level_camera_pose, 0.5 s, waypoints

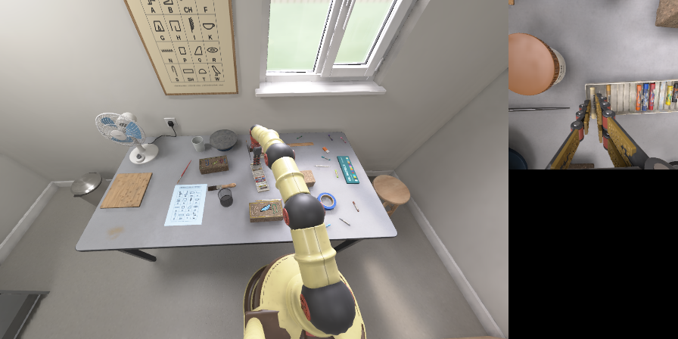R 14 943 774, -1 100 -2, 23 -1 -97, 10. Base. Head -3 53. Camera 992, 0 80 60, 100 0 0
R504736443499600498523499403010 B500500500 E500500

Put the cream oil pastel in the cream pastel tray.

R503738445499600499523499403025
